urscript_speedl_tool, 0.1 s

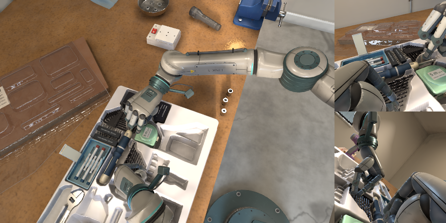R -99 620 243, -36 81 -47, -47 -59 -66, 0, tips 22 45 80, 18 50 119, 6 37 87, -8 32 78, -19 32 71. L -98 661 139, 20 88 44, 93 -3 -36, 0, tips 15 -40 122, 17 -54 121, 7 -33 73, -8 -30 66, -17 -31 59. Camera 738, -2 90 44, 100 2 0

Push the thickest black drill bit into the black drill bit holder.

speedl(in_tool([0.000, 0.000, 0.000, 0.00, 0.00, 0.00]), a=5) # right
rq_move(255) # right
set_thumb([0.000, 0.000, 0.000]) # right
set_index([0.000, 0.000, 0.000]) # right
set_middle([0.000, 0.000, 0.000]) # right
set_ring([0.000, 0.000, 0.000]) # right
set_little([0.000, 0.000, 0.000]) # right
speedl(in_tool([0.002, -0.002, -0.009, 0.00, 0.00, 0.00]), a=5) # left
rq_move(255) # left
set_thumb([0.010, -0.048, -0.020]) # left
set_index([0.010, 0.045, -0.015]) # left
set_middle([0.000, 0.003, -0.013]) # left
set_ring([0.003, 0.003, -0.010]) # left
set_little([0.000, 0.000, 0.000]) # left
